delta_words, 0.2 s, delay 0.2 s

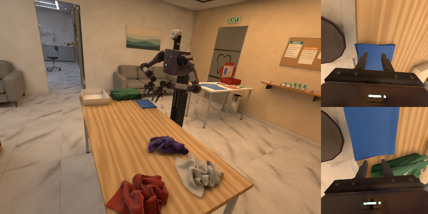R -124 547 1762, -37 90 -22, -78 -43 -46, 40. L -12 548 1567, -37 90 -22, -78 -43 -46, 40. Base. Camera 1423, 4 36 93, 99 -11 0

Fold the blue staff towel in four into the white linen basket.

R up 3 near 8 tipnear 1 cw 5 tipright 3 open 22 L right 1 up 4 near 10 tipnear 1 cw 2 tipright 1 B500500500
